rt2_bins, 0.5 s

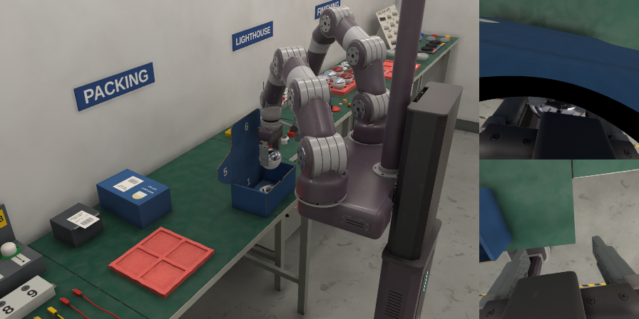R 364 -366 164, 1 -1 -100, 2 -100 1, 94. L 395 -148 150, 1 1 -100, 2 -100 -1, 79. Base. Camera -308 1108 911, 49 -73 -47, -84 -54 -3

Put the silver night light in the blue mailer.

0 128 128 128 128 128 128 0 125 128 60 128 128 128 49 128 128 128
